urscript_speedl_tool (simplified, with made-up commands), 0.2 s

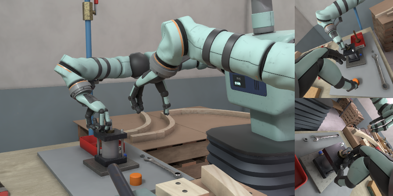R -141 236 901, 0 100 0, 77 0 -64, 11, tips 14 23 90, 15 56 92, 5 36 62. L 12 146 775, 13 97 22, 86 0 -51, 60, tips 12 -3 104, 20 -76 105, 5 -75 105. Base. Camera 346, 0 15 99, 100 0 0

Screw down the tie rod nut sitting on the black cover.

right: speedl(in_tool([0.001, 0.003, -0.002, 0.00, 0.00, 0.00]), a=5)
right: rq_move(244)
right: set_thumb([0.000, 0.024, 0.000])
right: set_index([-0.001, -0.026, 0.000])
right: set_middle([0.000, 0.000, 0.000])
left: speedl(in_tool([0.000, 0.000, 0.000, 0.00, 0.00, 0.00]), a=5)
left: rq_move(65)
left: set_thumb([0.000, 0.000, 0.000])
left: set_index([0.000, 0.000, 0.000])
left: set_middle([0.000, 0.000, 0.000])
set_base([0.000, 0.000, 0.00])
